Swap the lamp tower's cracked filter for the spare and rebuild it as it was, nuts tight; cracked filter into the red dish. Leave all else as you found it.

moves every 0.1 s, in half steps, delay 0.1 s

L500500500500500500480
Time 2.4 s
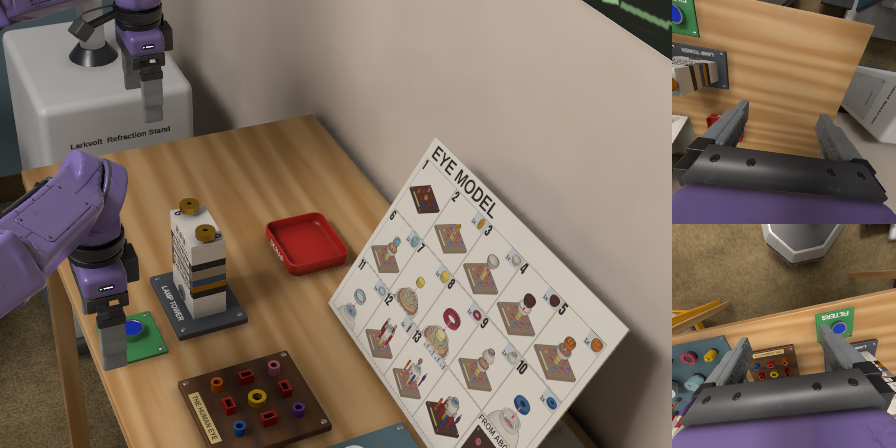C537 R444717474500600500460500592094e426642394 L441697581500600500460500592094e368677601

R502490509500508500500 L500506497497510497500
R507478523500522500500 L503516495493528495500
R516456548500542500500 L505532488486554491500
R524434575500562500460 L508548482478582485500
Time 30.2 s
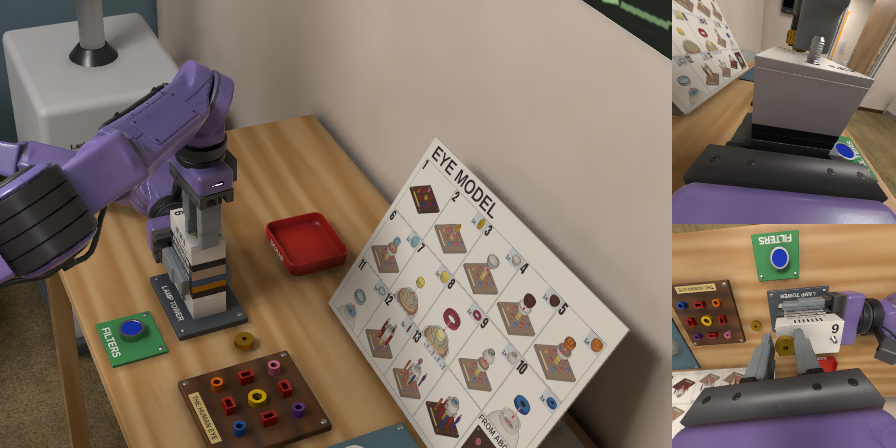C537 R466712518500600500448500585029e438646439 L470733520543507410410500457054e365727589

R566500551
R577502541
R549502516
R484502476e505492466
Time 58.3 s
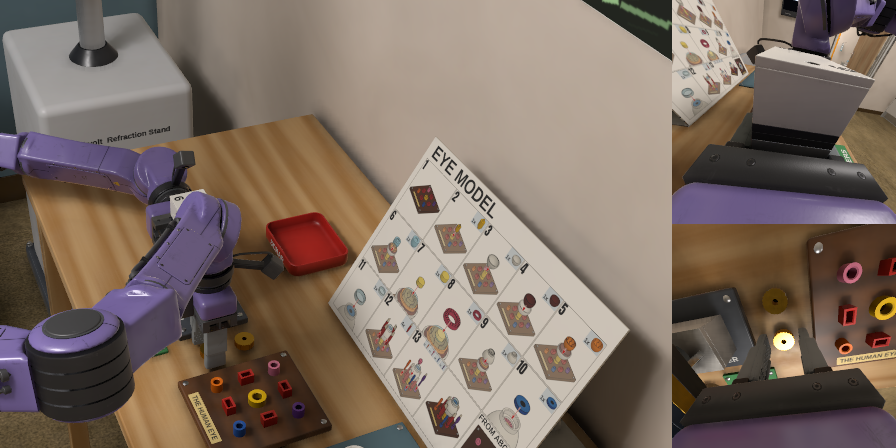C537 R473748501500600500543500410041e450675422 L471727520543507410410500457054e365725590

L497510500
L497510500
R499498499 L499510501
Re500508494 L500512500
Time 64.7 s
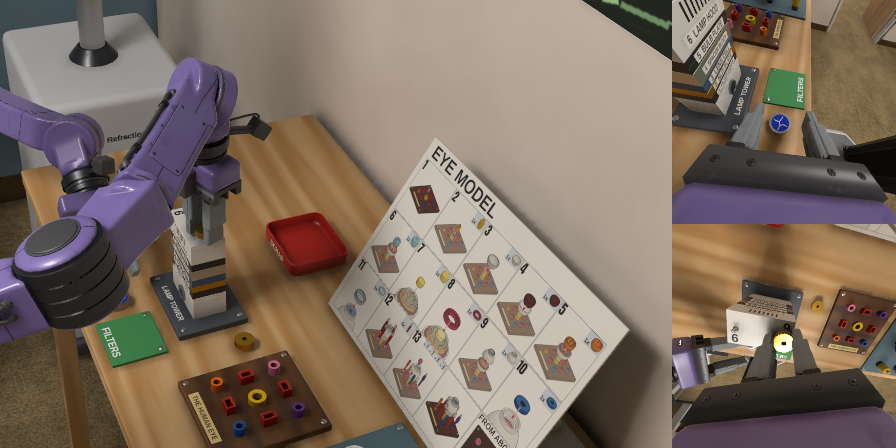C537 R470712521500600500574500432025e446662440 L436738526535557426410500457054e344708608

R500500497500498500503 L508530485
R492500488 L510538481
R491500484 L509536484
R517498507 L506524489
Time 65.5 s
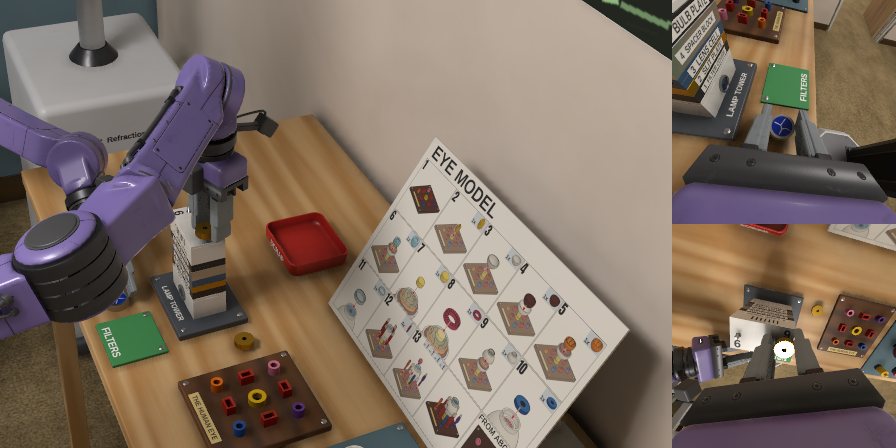C537 R474711524500600500574500433028e445663446 L438744523535557426410500457034e347710607

R437500444e511486418 L500470503501498501500
R443498430 L500458516503494503500
R470498451 L499454535504488504500
R524498508 L504448568507480505500
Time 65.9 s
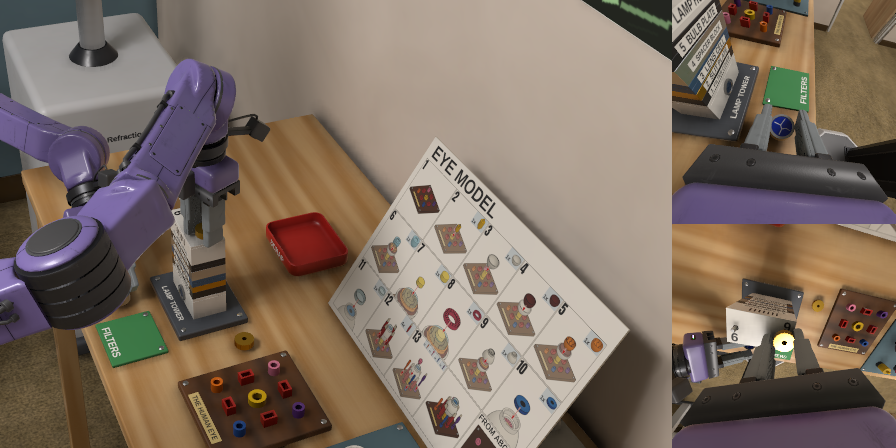C537 R467712518500600501574500433028e447661435 L438740524536558427410499456034e346708608

R562502558 L516442593508470506500
R558502569 L546444606508460506500
R531502544 L580454603508452506500
R477502489 L613474582508452506500e544490493
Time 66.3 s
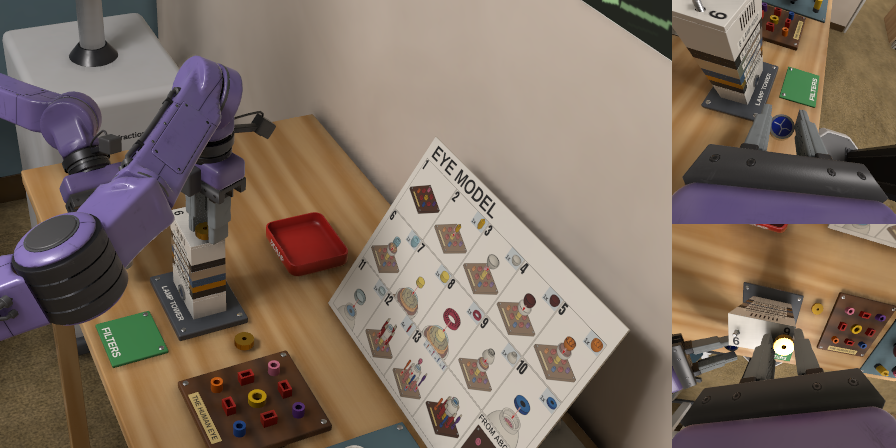C537 R474712525500600500574500433028e445663446 L441732538545562436419499442034e342701610

R438500442 L634488560507452502500
R443498430 L645502545506454500500
R472500453e508496445 L652506539503456497500
R525500510e502512517 L652510536502456496500
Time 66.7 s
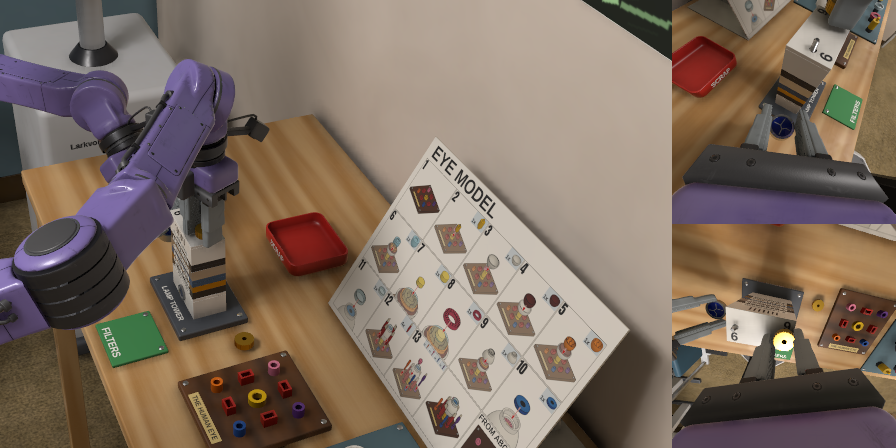C537 R467712518500600501574500433028e446661435 L462730548558565451436499423034e355701607

R563500559e494524580 L656512538500456494500
R558502569 L655514536499456493500
R530502546 L655514536498458491500
R477502489 L648512532496460490500
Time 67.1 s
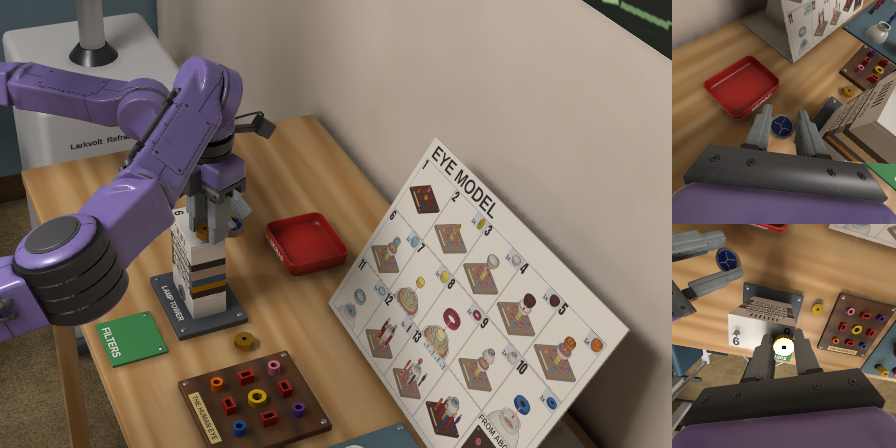C537 R474712525499600500574500433028e445664446 L486731555569564465455500411034e370702598

R437498441 L636508527498462489500
R443498430 L609506524498470489500
R470498451 L581504516498476491500
R524500508 L547504511
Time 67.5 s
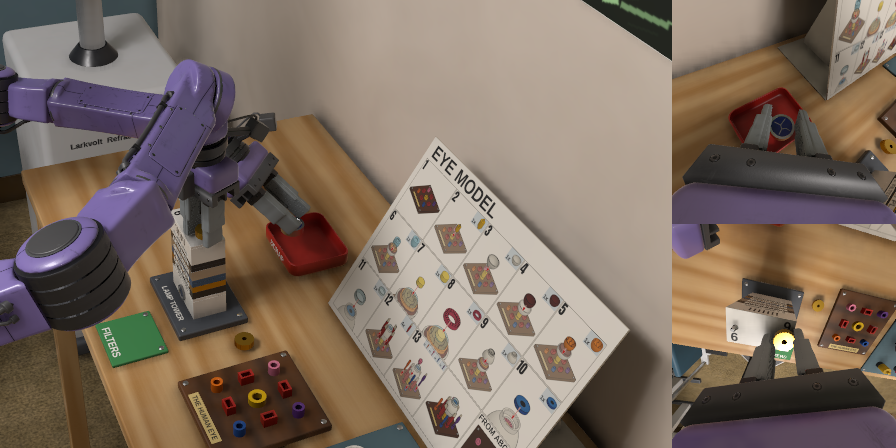C537 R467712518501600501574500433028e447661435 L506733559577559478473500404034e382702587

R562502558e494522580 L525504507
R558502569
R531502544
R477502489
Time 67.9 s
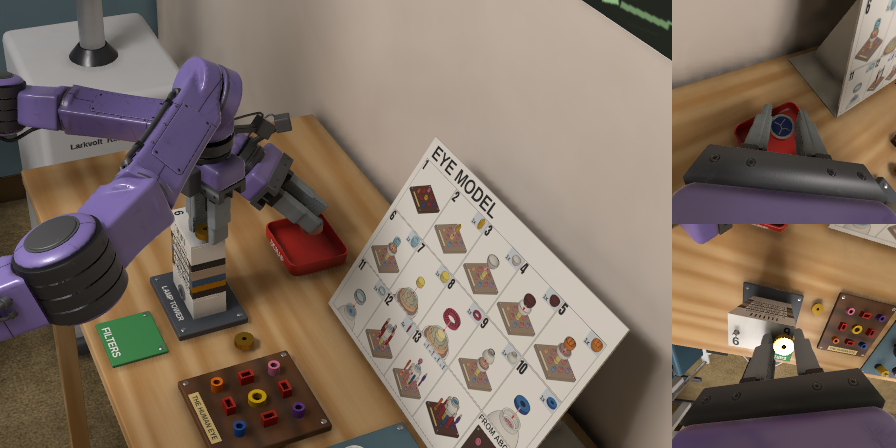C537 R474712524500600500574500433028e445663446 L511733561579558481478499403034e384702585

R438498442
R442498431
R472498453
R525500510e500510518
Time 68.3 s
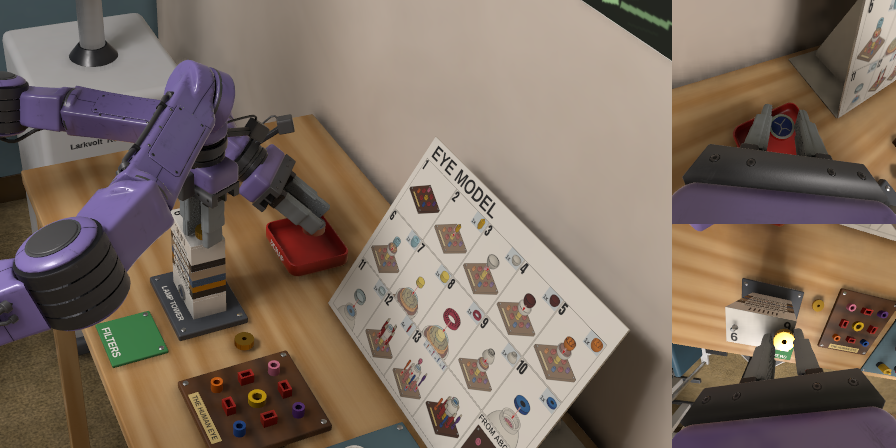C537 R467712518501600501574500433028e447661435 L511733560579558481477500403034e384702585

R565502558e494524580
R558502569
R531504544
R477502489
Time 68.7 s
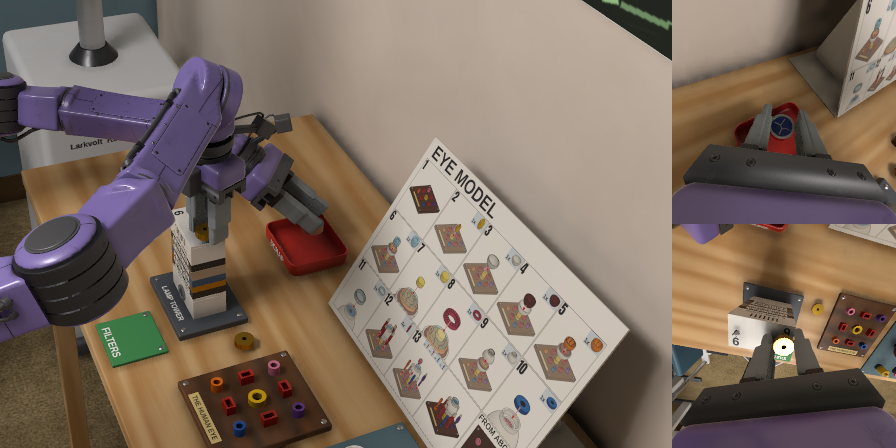C537 R474712524499600500574500433028e445664446 L511733561579558481477500403034e384702585

R438498442
R442496431
R472498453
R524500508e502510517
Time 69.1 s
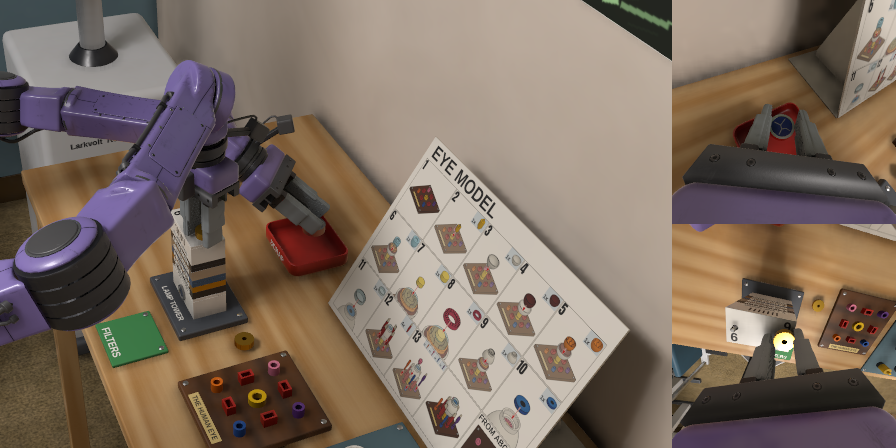C537 R467712518501600501574500433028e447661435 L511733560579558481477500403034e384702585

R563502556e495524579
R558502569
R531504544
R477504489
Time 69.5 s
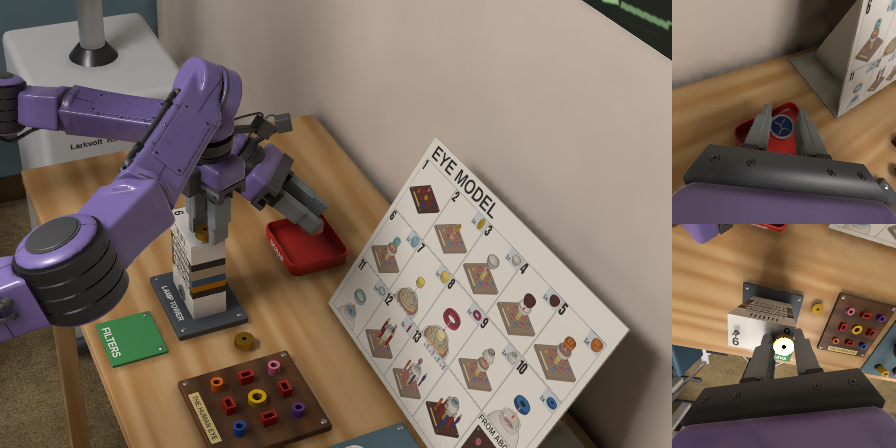C537 R474712524500600500574500433028e446664446 L511733561579558481477500403034e384702585

R438500442
R442496431
R472498453
R524498508
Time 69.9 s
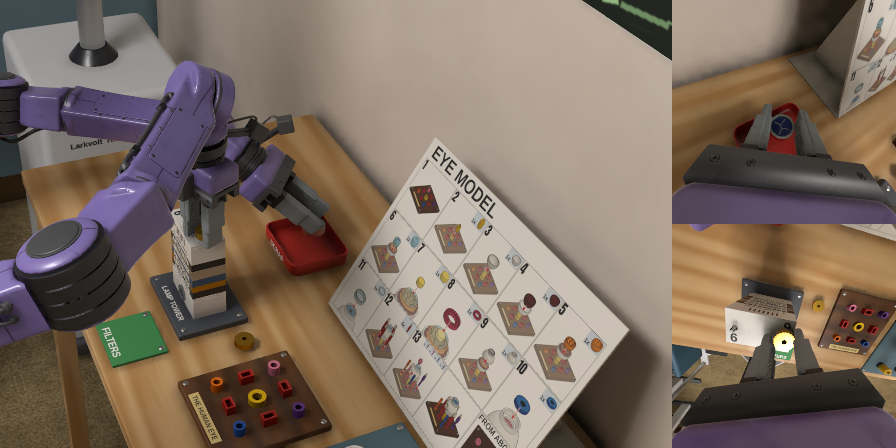C537 R467712518501600501574500433028e447661435 L511733560579558481477500403034e384702585

R562502558e494522580
R558502569
R531504544
R477502489
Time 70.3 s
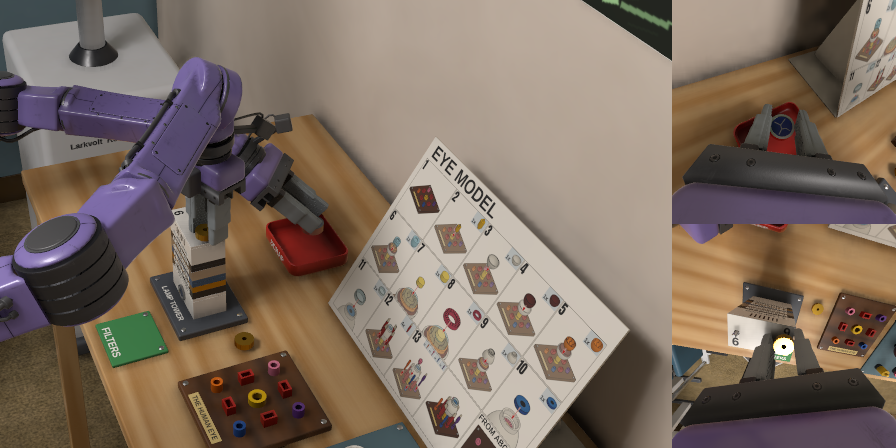C537 R474712524500600500574500433028e446664446 L511733561579558481477500403034e384702585

R439498447
R458496452
R491498487
R515500511
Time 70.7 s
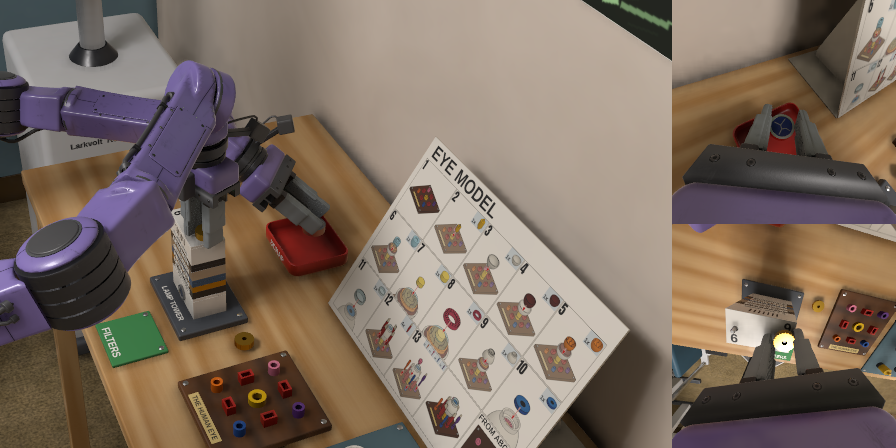C537 R468712519501600501574500433028e446661438 L511733560579558481477500403034e384702585

hold
hold
hold
hold
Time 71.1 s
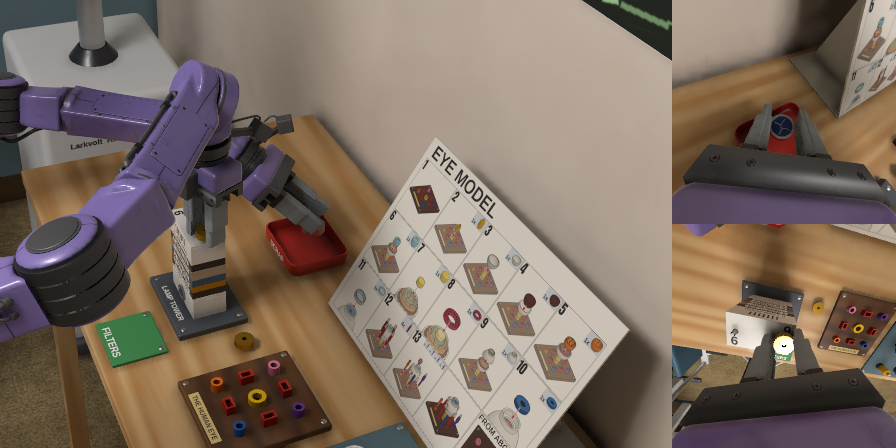C537 R471713521500600500574500433029e446662441 L511733561579558481477500403034e384702585

hold
R500500500500500500486
hold
hold
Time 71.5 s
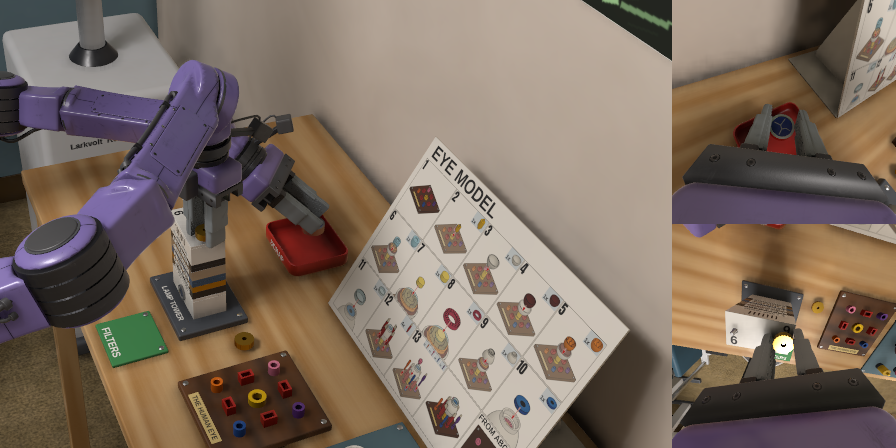C537 R470713521500600500574500433026e446662441 L511733561579558481477500403034e384702585

hold
R501498499500508500500
R501498499500544500500e497492500
R501498499500590500500
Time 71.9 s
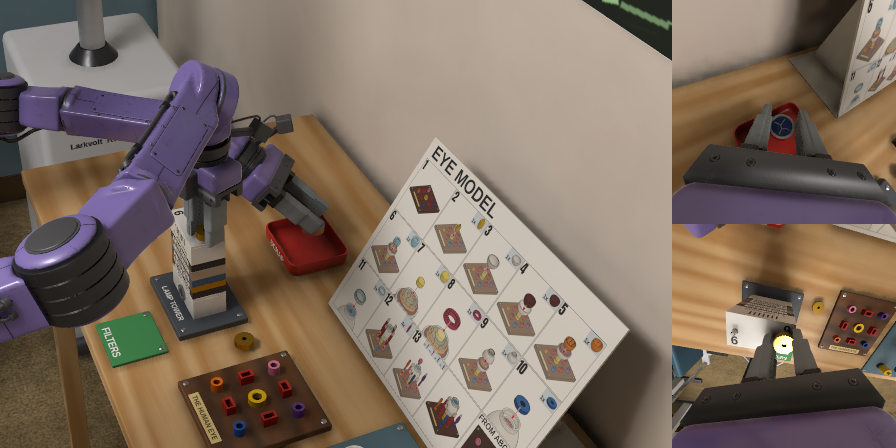C537 R470713521500600500571500429026e446661441 L511733561579558481477500403034e384702585

R501498499500624500500
R501500499500642500500e481458506
R501500499500648500500
R500498500500650500500
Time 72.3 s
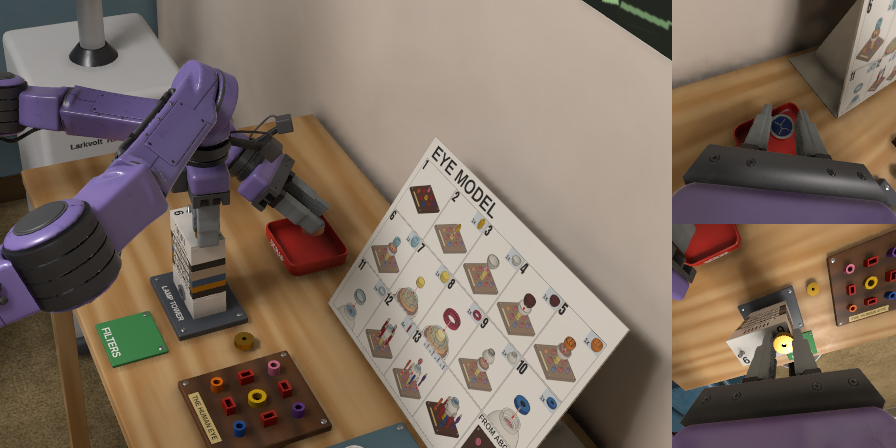C537 R470713521500600500508500400026e444656441 L511733561579558481477500403034e384702585

R500498500500650500500e475458511
R500498500500650500500
R500498500500650500500
R500498500500650500500
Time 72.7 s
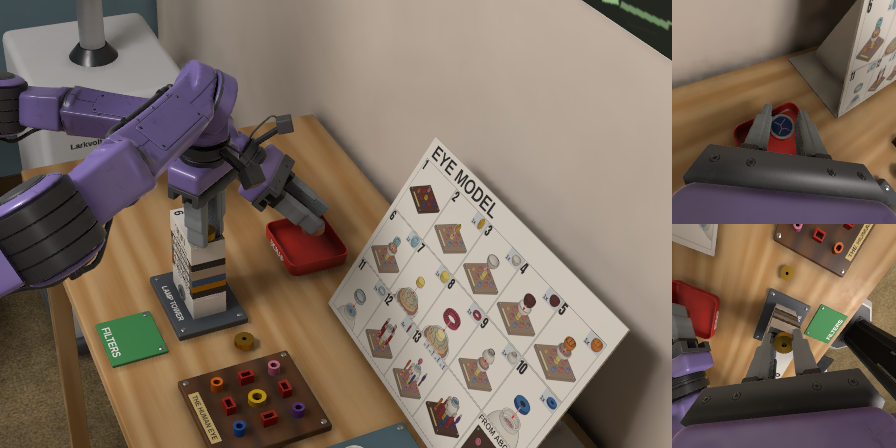C537 R470713521500600500433500426026e439649443 L511733561579558481477500403034e384702585

R500498500500650500500e468460521
R500498500500650500500
R500498500499650501500
R500498500499650501500
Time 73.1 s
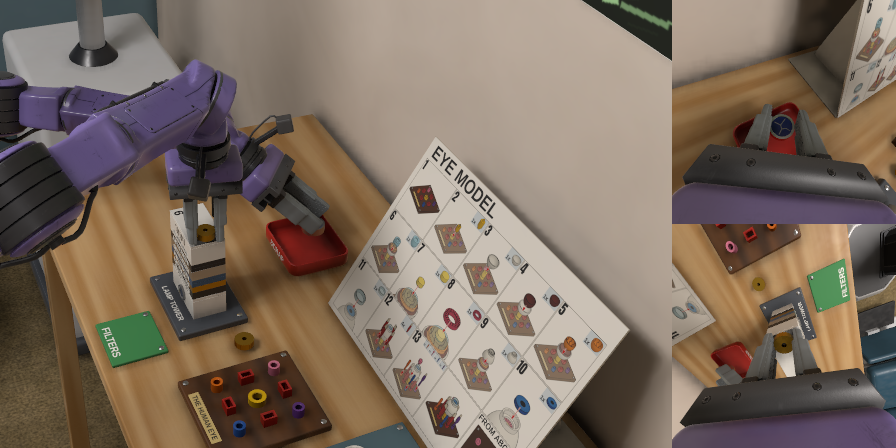C537 R470713521500600500400500498026e434642447 L511733561579558481477500403034e384702585

R500498500500650500500e464470529
R500498500500650500500
R501498499500650500500
R501498499500650500500
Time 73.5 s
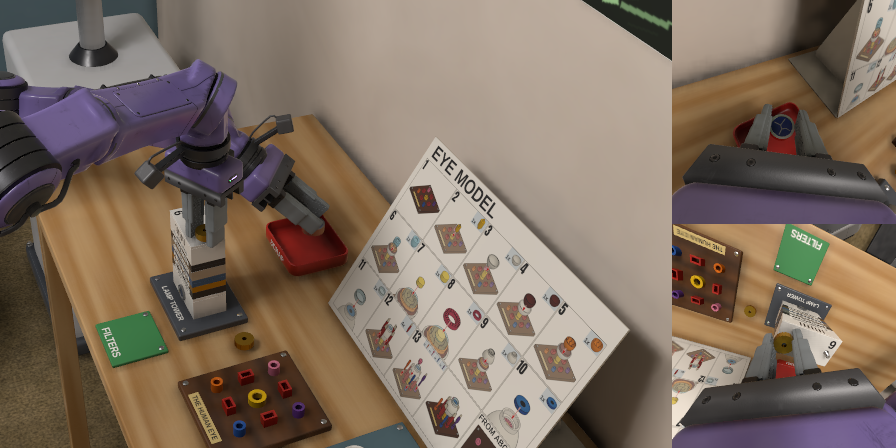C537 R470713521500600500430500571026e428638451 L511733561579558481477500403034e384702585

R501498499500650500500
R501498499500650500500
R501498499500650500500e460486536
R501498499499650499500
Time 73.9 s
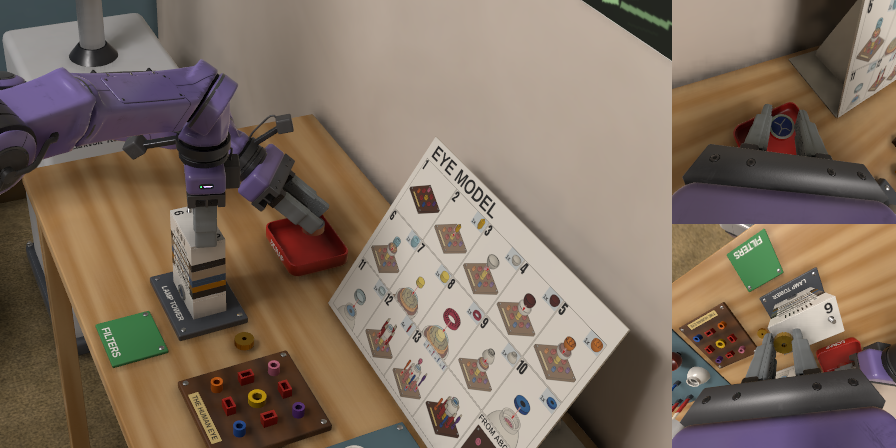C537 R470713521500600501504499600026e421634457 L511733561579558481477500403034e384702585

R501498499499652499500
R501498499499646499500
R501498499499622499500e477496523
R501498499500592500500
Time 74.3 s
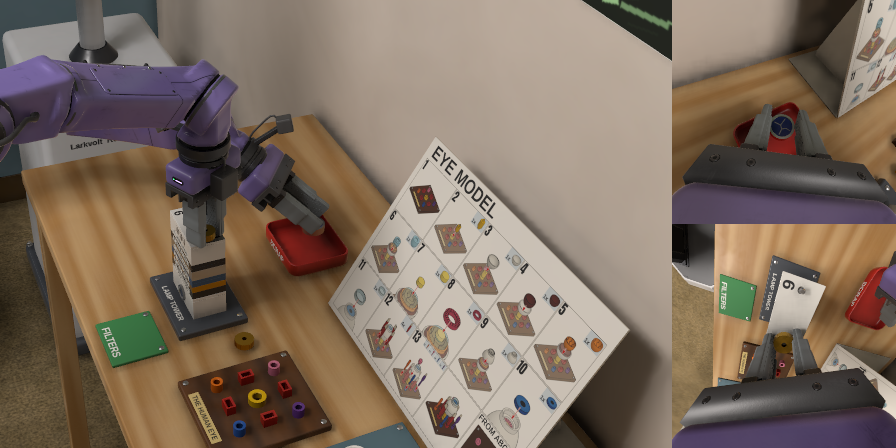C537 R470713521500600500573500568026e415633463 L511733561579558481477500403034e384702585

R500498500500568500500e501500501
R500500500500556500500
R500500500500492500500e500500500
hold
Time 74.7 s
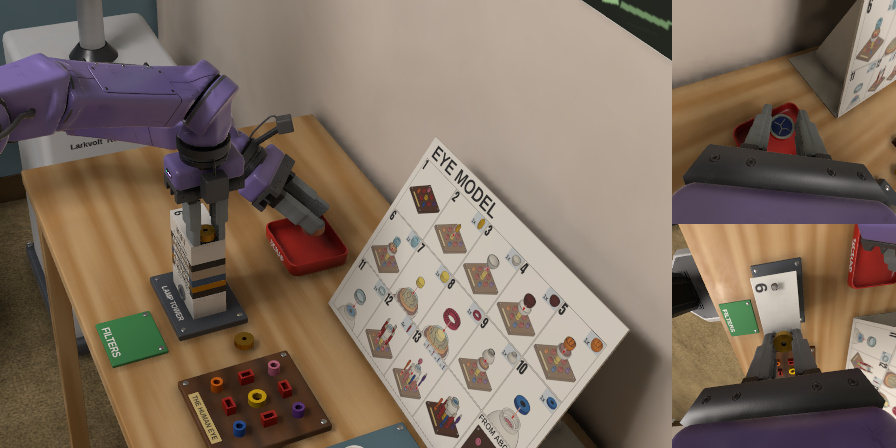C537 R470713521500600500590500544025e415633463 L511733561579558481477500403034e384702585

hold
hold
hold
R499500499500528500500e503500497 L499514499
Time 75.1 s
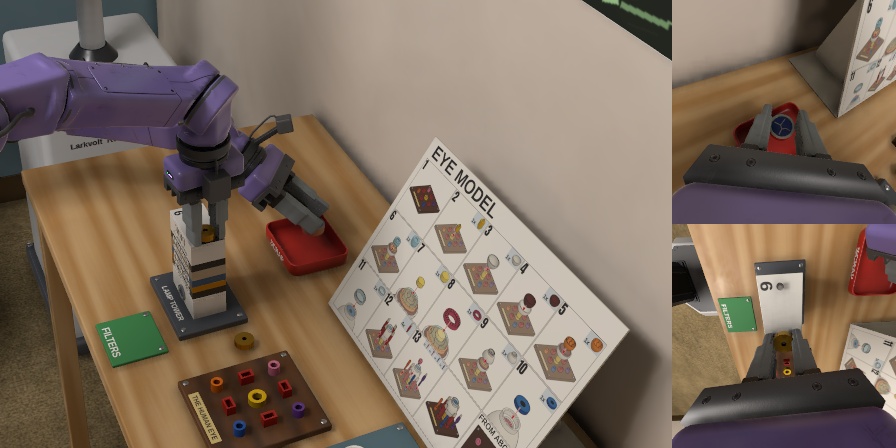C537 R470713521500600500584500554025e415633463 L511733561579558481477500403034e384702585

R499500499500562500500 L499530496
R499500499500594500500 L499542496
R499500499500602500500e482500519 L500546497
R499500499500580500500 L499542499
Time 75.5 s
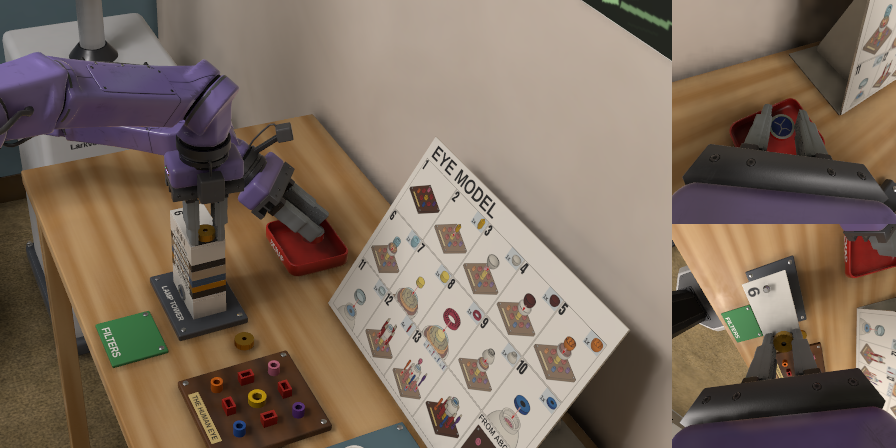C537 R470713521500600500598500520026e413633464 L511738560579558481477500403034e384705584

R499500499500548500513 L499538499
L499526499
L499514501
hold
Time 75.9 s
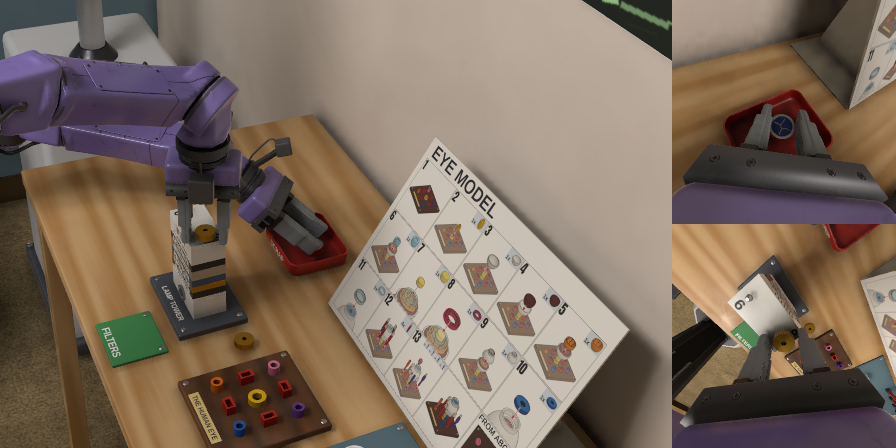C537 R470713521500600500600500499039e412633465 L511743560580558481477500403034e384707583

R500496500500498500500 L499502501500500500512
R500480500500494500500
R503464497500484500500 L500498500
R512460489500458500500 L500488500
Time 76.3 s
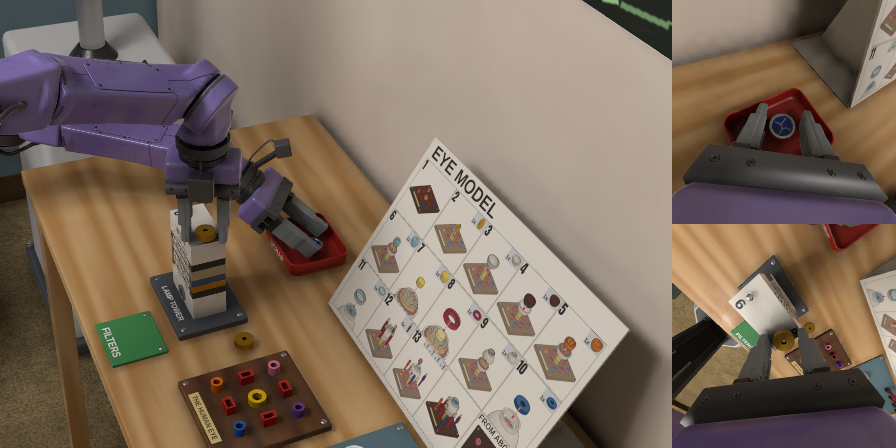C537 R470710521500600500600500502039e412633464 L511744560579558481477500403046e384707583

R523468477500426500500 L500476500
R535482464500394500500 L501472499
R544496456500374500503 L501468499
R547510453500362500500 L501460499
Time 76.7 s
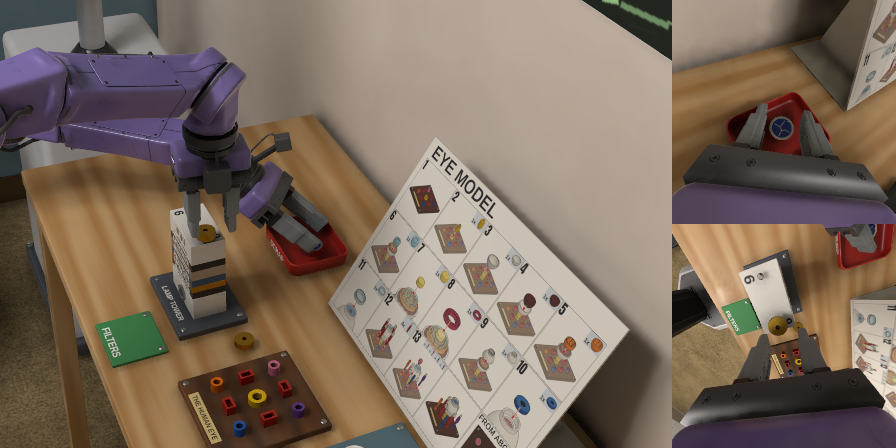C537 R475706516500600500588500548042e417632458 L511740560579558481477500403046e384705584

R544524456500358500500e562520443 L497450503500500500534
R539546463500356500500e564530446 L483440517
R533568468500356500500e565538450 L465438536
R529592472500356500500e566548457 L443448559
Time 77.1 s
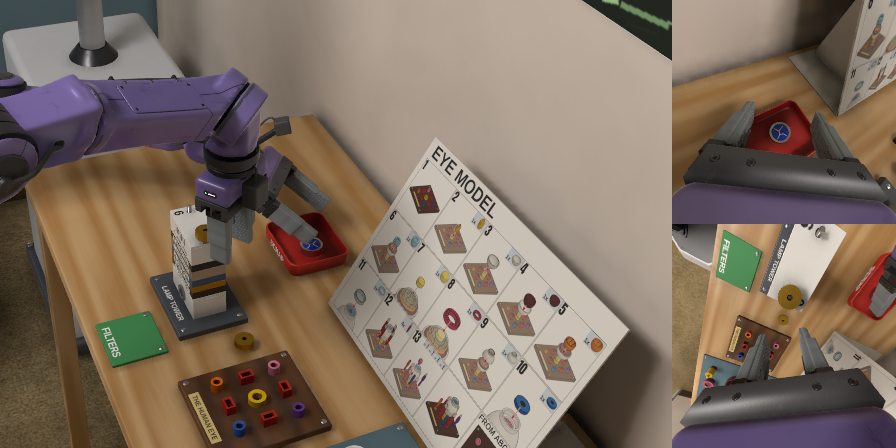C537 R481712510500600500529500596042e427636450 L509732562580558481477500403080e382702587

R524608479500362500500e564556464 L426456576
R518622484500386500500e557560476 L414466587
R512626489500416500500e547560490 L408470592
R506610492500452500500e534550499 L410474591
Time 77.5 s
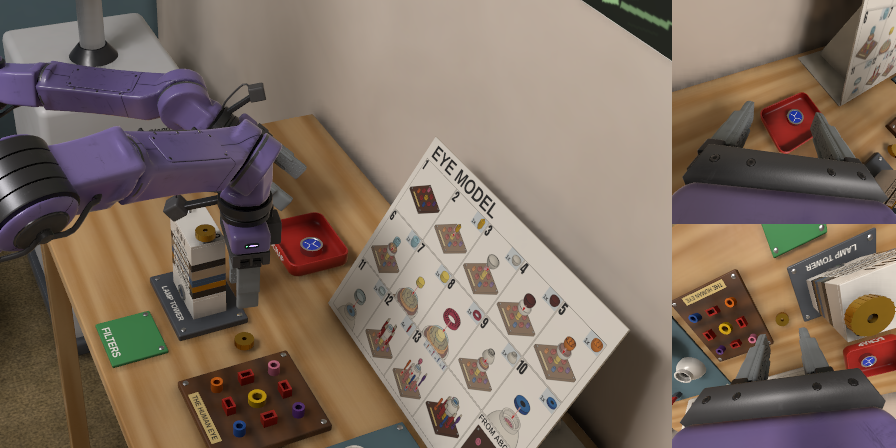C537 R485730507499600500464500593042e436645446 L496725575580558482478500403080e370700599

R502586496e522538504 L414474584
R499552499501492499500 L428478569
L444484552
R500508500 L467490532
